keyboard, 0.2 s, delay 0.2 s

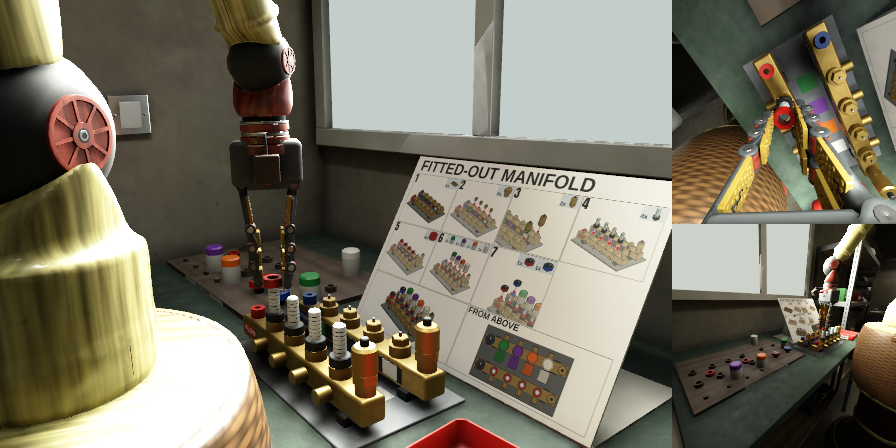R -95 229 720, 0 100 -1, 99 0 14, 24. Base. Camera 1215, -1 22 97, 100 3 0

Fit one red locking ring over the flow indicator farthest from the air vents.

> f13 x3
